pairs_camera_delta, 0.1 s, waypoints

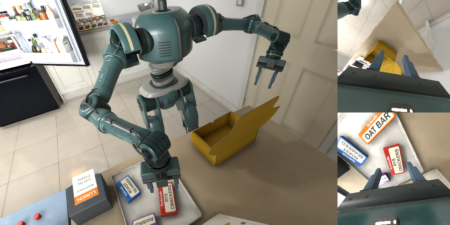R -16 242 603, 8 76 64, 99 -15 4, 70. L 443 -132 870, -25 94 24, 87 32 -36, 51. Base. Camera 1513, -8 -77 -63

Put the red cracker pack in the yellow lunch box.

R: position x=+4 y=+18 z=+13 rotation rx=-0.7 ry=-0.2 rz=-0.1 | L: position x=+0 y=+0 z=-1 | base forward=+0 left=+0 turn_left=+0.0
